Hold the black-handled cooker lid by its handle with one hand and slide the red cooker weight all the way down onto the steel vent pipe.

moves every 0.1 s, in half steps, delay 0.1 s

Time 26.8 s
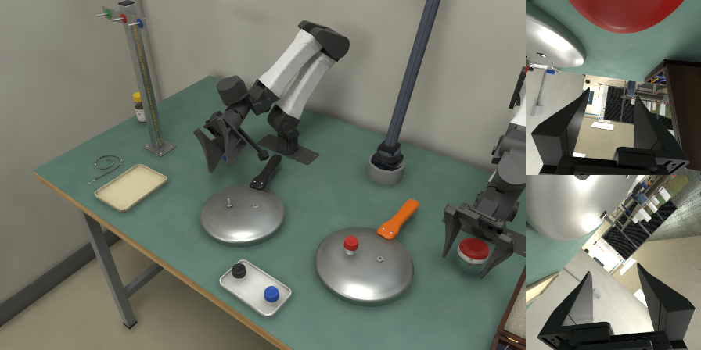C538 R461670482459519411574451455075 L588671399442555440571496429075

hold
R517512510519492487500 L491492505500504500500
R548530529548478467500 L474480512500510500500
R567530545571468456500 L451468524500522500500
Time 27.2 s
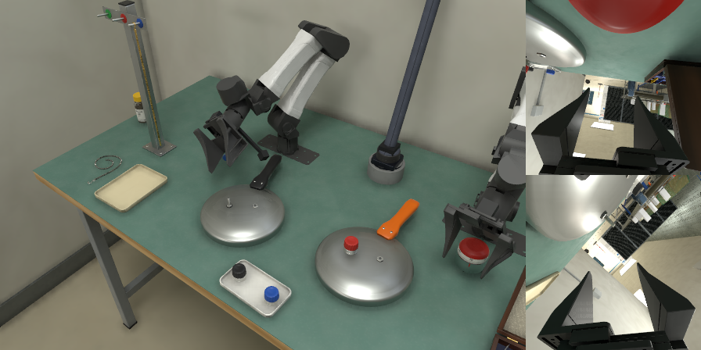C538 R461671482459519411574451455075 L588671399442555440570496429075

R577512553583460455500 L426456536501534498500
R584506561587454455500 L399442546499548502500
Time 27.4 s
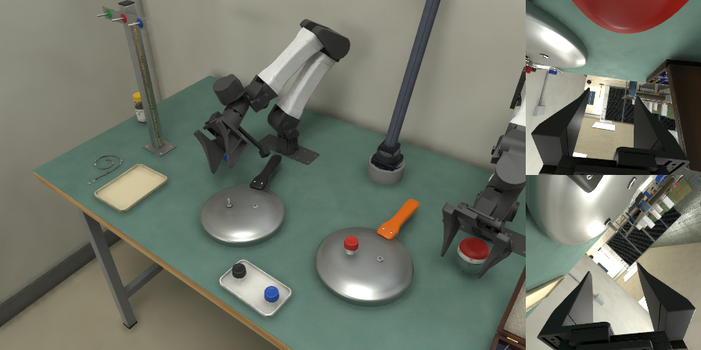C538 R462672482462530412572451452075 L586672400440556442568497427075

R592522567591452452500 L375440554496560503500
R601534572586446448500 L359452565496568503500
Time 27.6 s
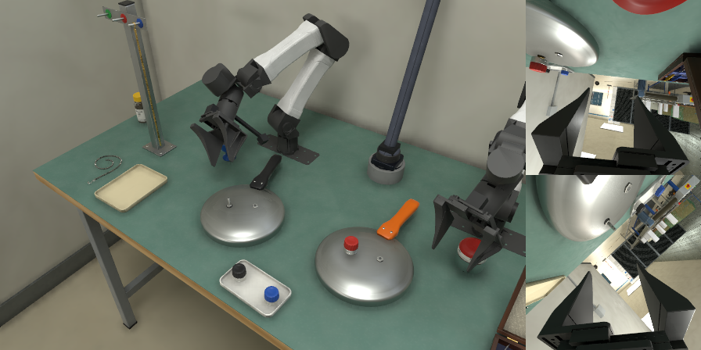C538 R463668484470544415574455450075 L579668403435555448561497420075

R602536574577440448500 L348468575497574501500
R597536581570436449500 L343480577496576503500
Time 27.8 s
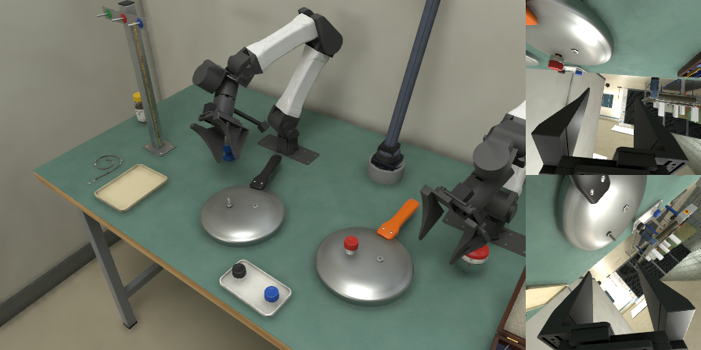C538 R467669486483560422574456450075 L572666406429556457550497413075

R589540584563434450500 L343488577497576505500
R583544583559432450500 L352496570497570505500
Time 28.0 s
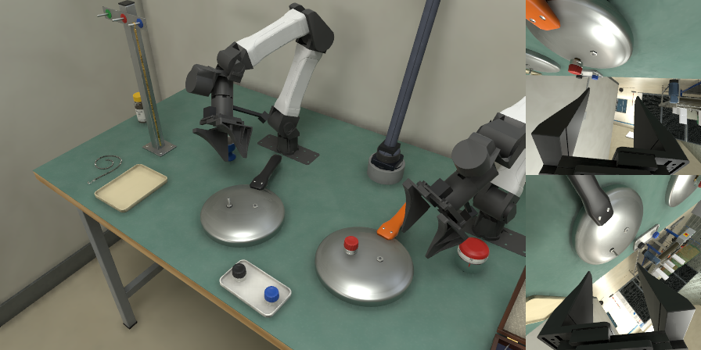C538 R472671489499572431575455452075 L562666412424558470535497406075

R577546580557432449500 L367504563497564505500
R565544573551436453500 L387508553498556504500
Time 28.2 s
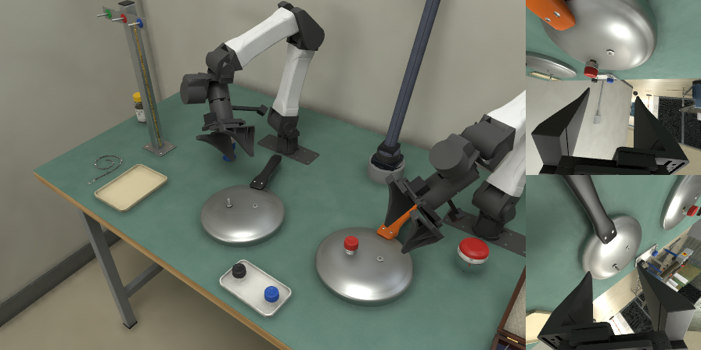C538 R476674494516579441576452455075 L553668417421559483520498402075

R551538561544444459500 L410508542498546504500
R534528545531456471500 L434502529
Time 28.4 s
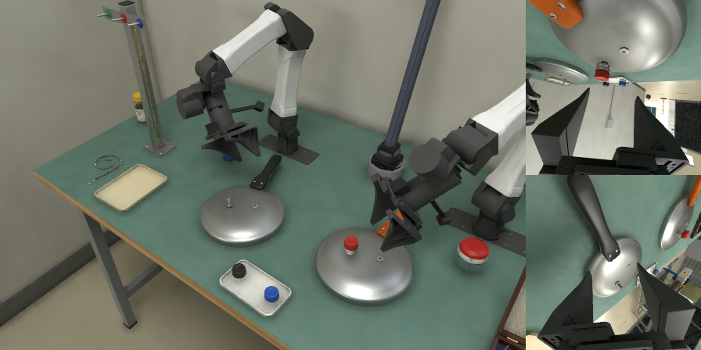C538 R481678498533583454575448459075 L546670421421561494507499400075

R518516528521470483500 L455496516497522505500
R507508514512482493500
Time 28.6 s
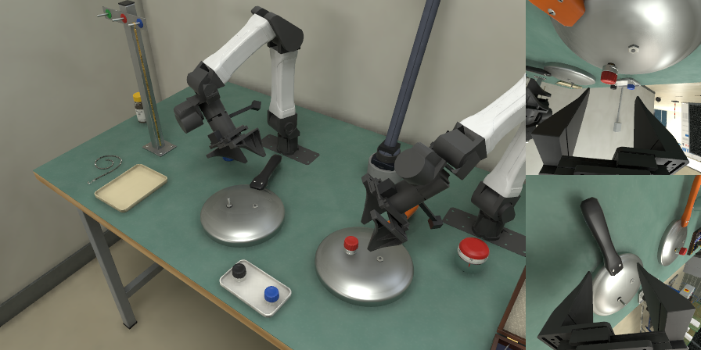C538 R485681501545582465573444462075 L541672423421562500499500400075

L478484505
R496498503
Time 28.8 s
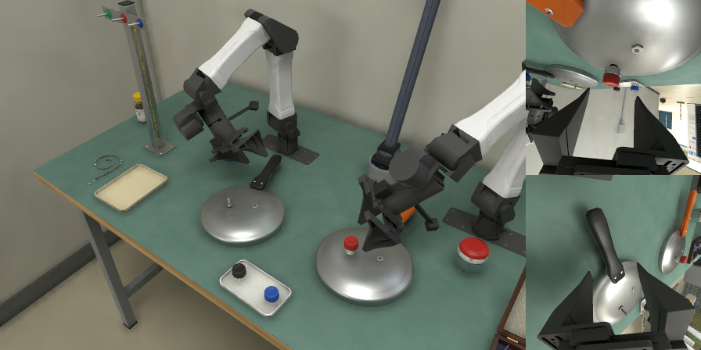C538 R486682503550582471573442464075 L540673424422562503496500400075

hold
hold
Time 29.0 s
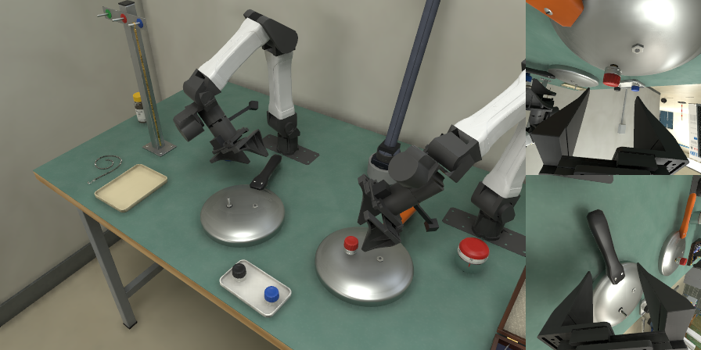C538 R486682503550582472573442464075 L540673424422562503496500400075

R496516494496490509500 L476496500497500512500
R500532487491486515491 L469512501495498515492
R508550479489484519500 L461528504494496517500
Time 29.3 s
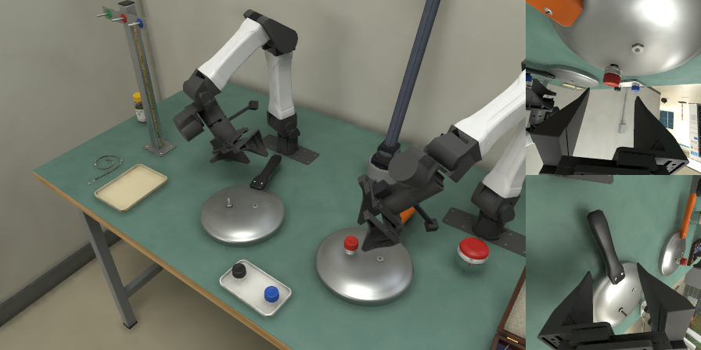C538 R486682503550582472573442464075 L540673424421562503496499400075

R517564477489484519485 L460548510495496515493
R527568480490488511500 L468566512499496506500
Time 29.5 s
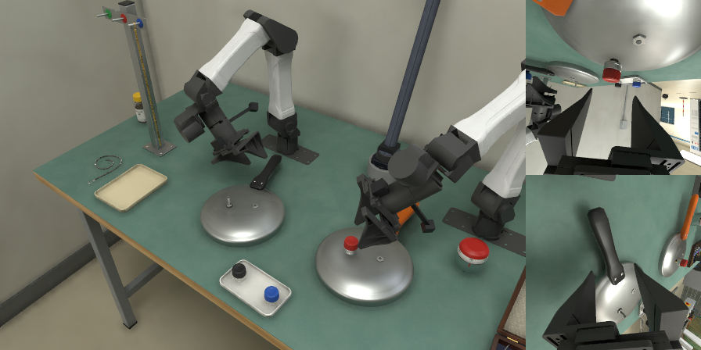C538 R486683502550582472575443467066 L537672424419558503495497400067

R532564479494494504491 L472566509499496502492
R528556482498498499500 L474554503499496502500
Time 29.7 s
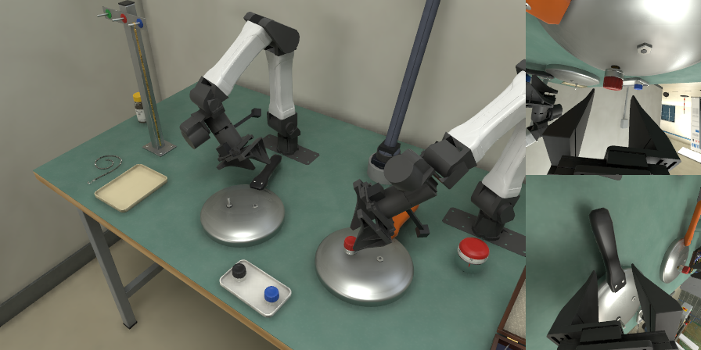C538 R489688501549583473578444471058 L536677426418558503495497400060

R526546486499500497495 L479544501499496502492
R521532488 L487534500500498500500
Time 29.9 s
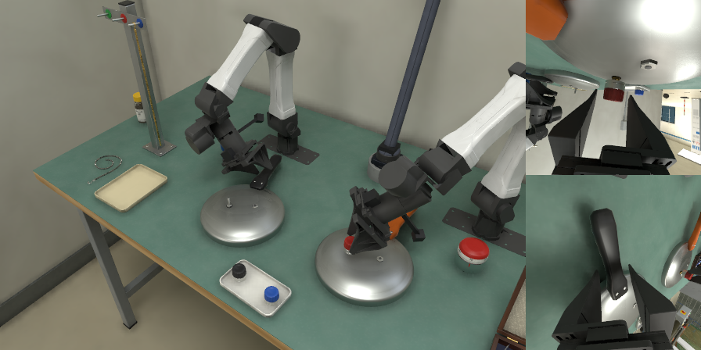C538 R491692501549583474579445473049 L534681427419558503495498400052

R517520492501502494460 L495526502501498498460
R511510494500502496460 L497516501501498498460
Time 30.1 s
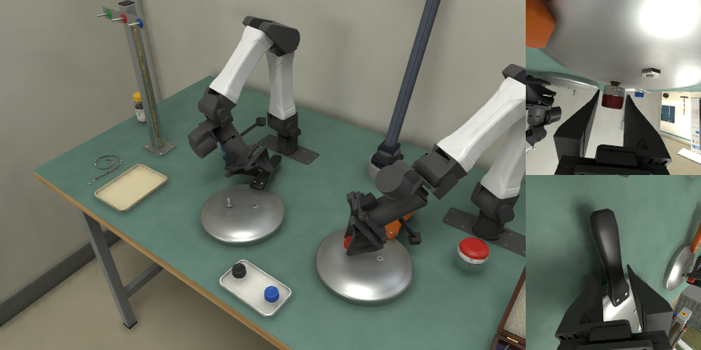C538 R492694500549583474579445473044 L533683427418558502495497400044

R504506495498500499472 L498512499500498500490
R500504496 L498508499500498500490
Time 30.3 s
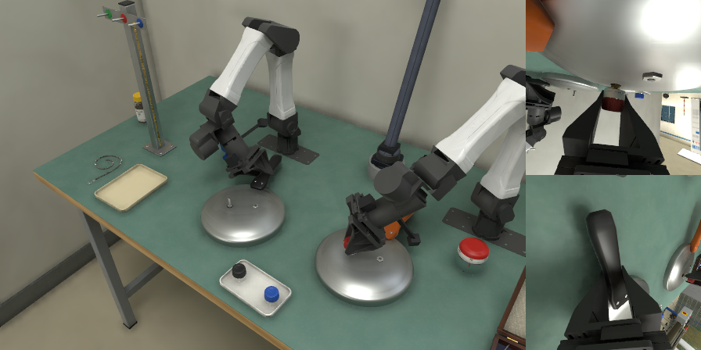C538 R493694500550582474578444472027 L533684427418558503495497400031

L496506498500498500490
R498504495
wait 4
L498482499499500502500
L498460499
L500450500
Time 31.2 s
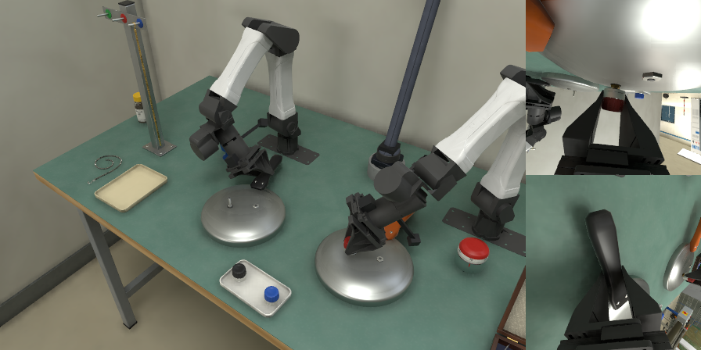C538 R493694500550582474578443472027 L533683427418558502495497400031

L502438501500498500500
L499422502499496502500
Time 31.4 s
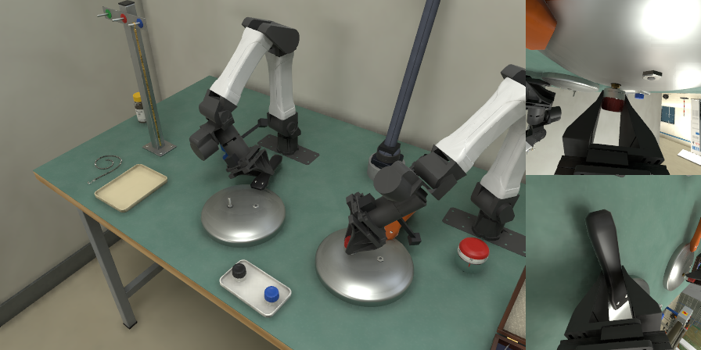C538 R493694500550582474577443472027 L533682427419559503495498400031

L491412505
L466416515499494502500
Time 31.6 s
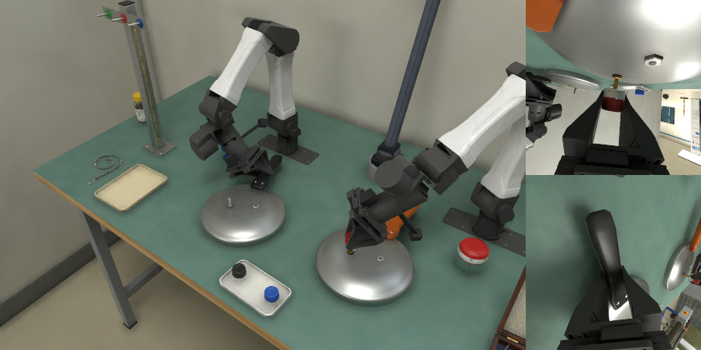C538 R493694500550582474577443472027 L533678427419558502495498400031

L435426529
L403438547500496504500
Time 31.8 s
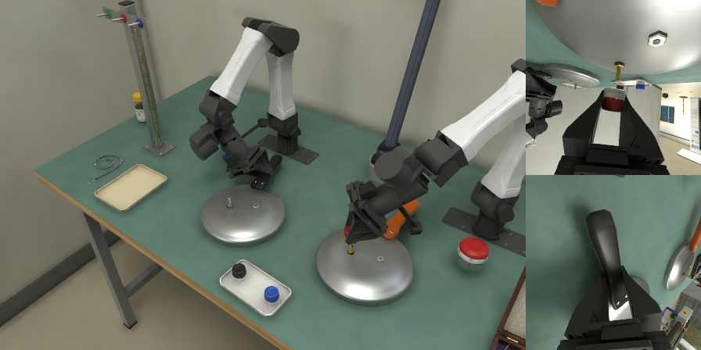C538 R493694500550582474577443472027 L532674427419558502496497400031

L375456561501498507500
L366482570501500503500
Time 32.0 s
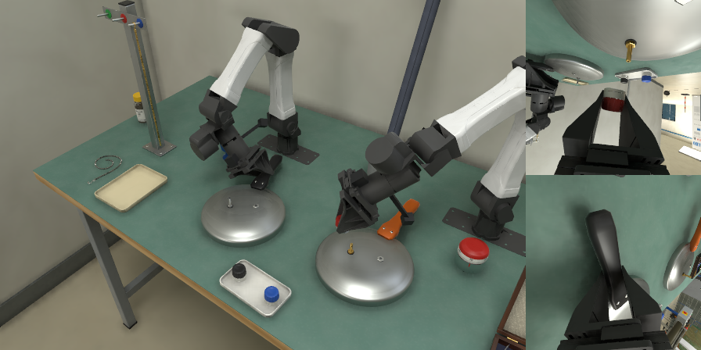C538 R493694500550582474577443472027 L526668431417556503495496400031

L364498573502500501500
L366500574501500498500
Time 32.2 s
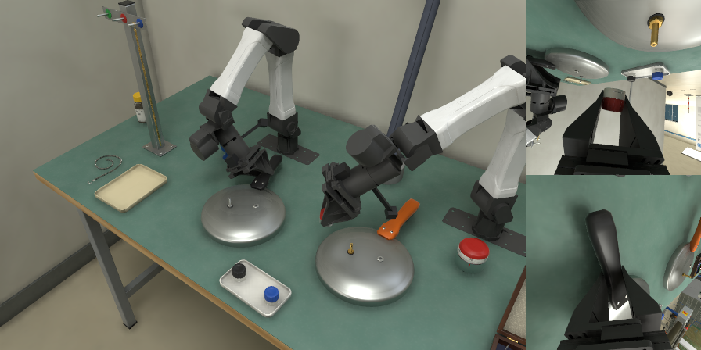C538 R493694500550582474577443472027 L518669436418558504493497400031

L367496572501500498500
L368494575501500498500
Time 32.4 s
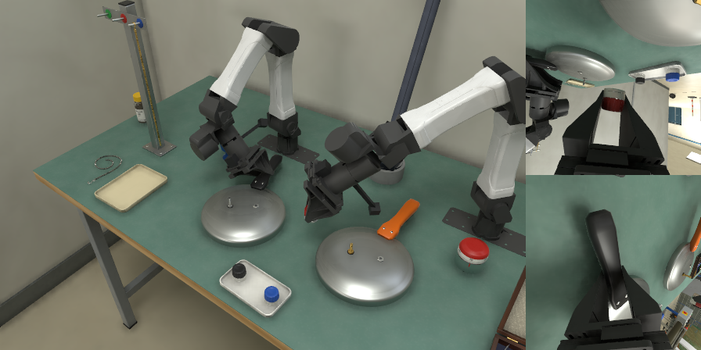C538 R493694500550582474577443472027 L509670441419559506491497400031

L371496579502500496500
L377504579501502494500
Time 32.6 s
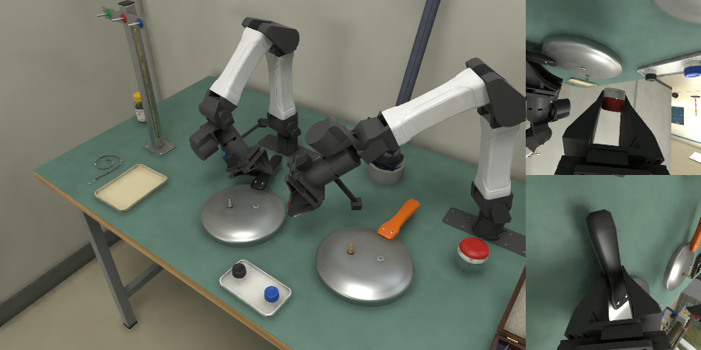C538 R493694500550582474577443472027 L500669446419558507490497401031

L379512580499502493500
L379518578499502493500
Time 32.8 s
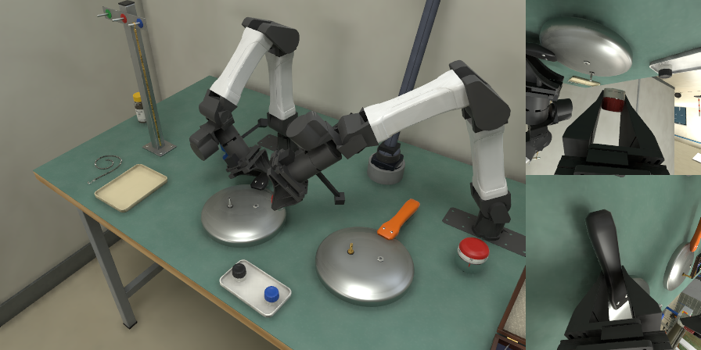C538 R493694500550582474577443472027 L491669452419558508488498401031

L380524577499502493500
L385526572500500496500
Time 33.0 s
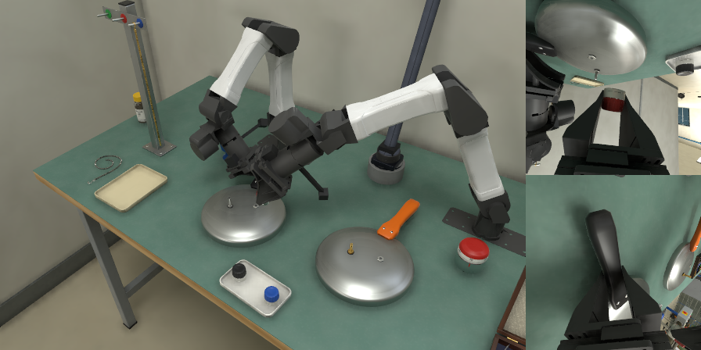C538 R493694500550582474577443472027 L483669458420559510486497401031

L397530564500500496500
L417530554501498498500
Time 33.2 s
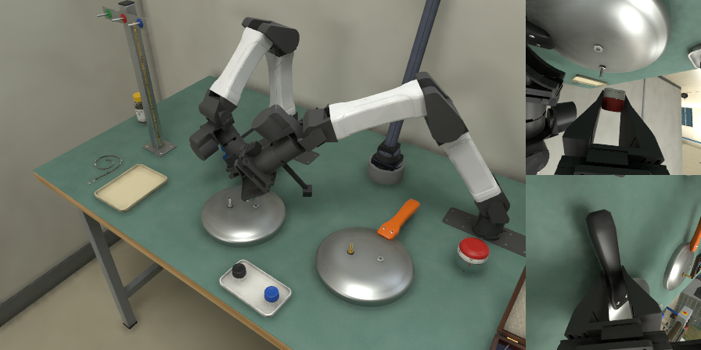C538 R493694500551582474577443472027 L474670463419558511485497401031

L437528541501498498500
L459522527
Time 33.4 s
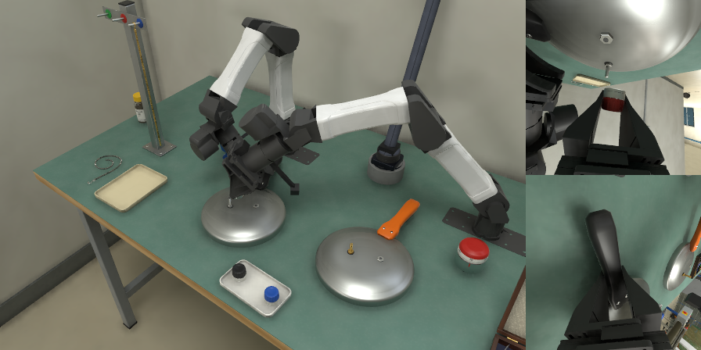C538 R493694500551582474577443472027 L468672467419558511484497401031

L475514515
hold
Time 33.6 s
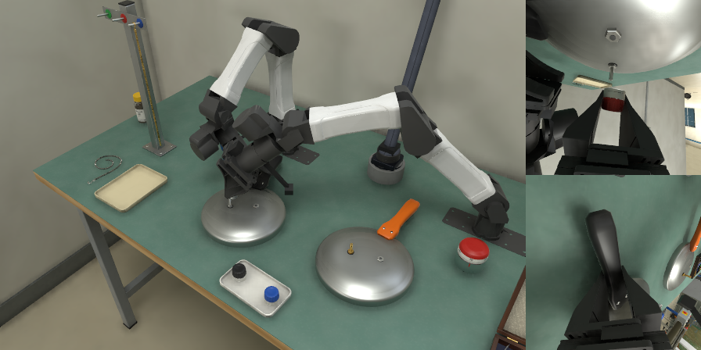C538 R493694500551582474577443472027 L465673469420558512484498401031

hold
hold
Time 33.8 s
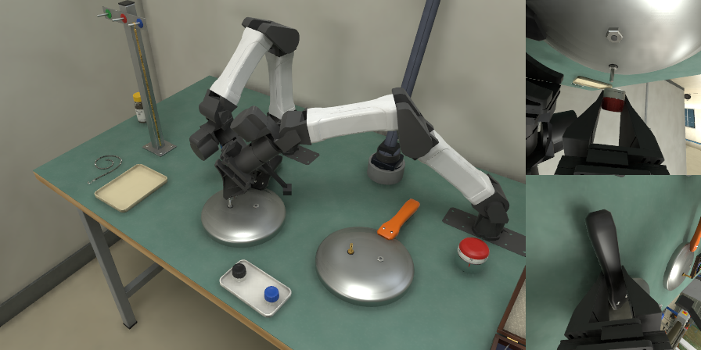C538 R493694500551582474577443472027 L464674469420559511484498401031

L488508516505500503500
L483516527509502504500
L481520531512504503500
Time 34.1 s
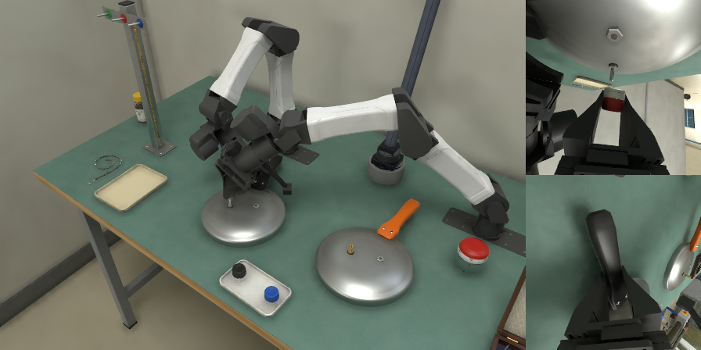C538 R493694500551582474577443472027 L464674469420559511484498401031

L480522533
L480522528
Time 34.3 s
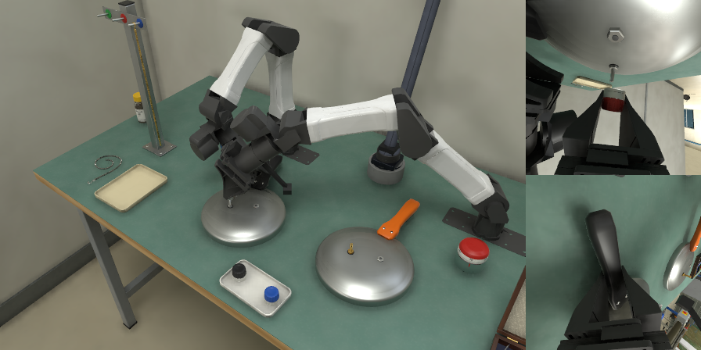C538 R493694500551582474577443472027 L464674469420559512485499401031

L482516525
L482508520506502505500
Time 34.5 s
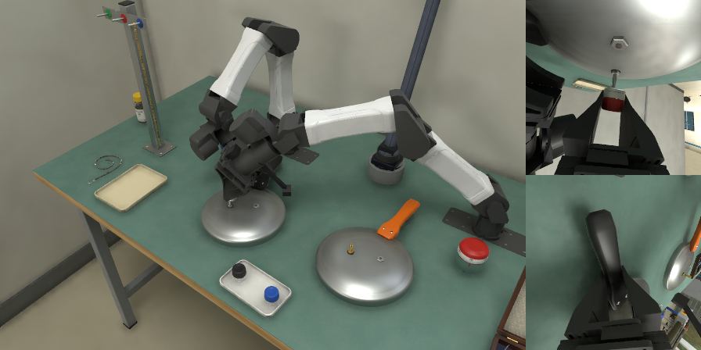C538 R493694500551582474577443472027 L464677470421560513484500401031

L483510517505502504500
L491526509501502498500
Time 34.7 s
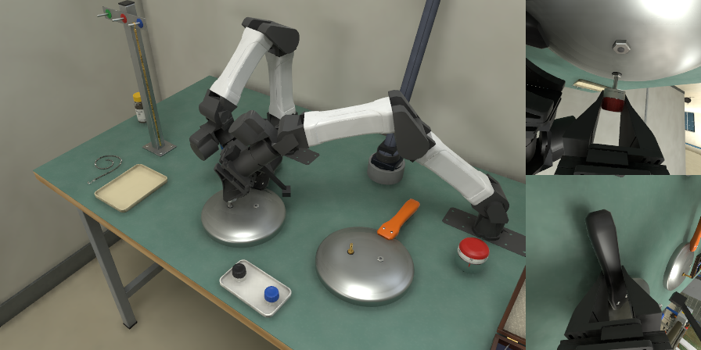C538 R493694500551582474577443472027 L464677471421560513484501401031

L499540502499500493500
L504546500498500490500
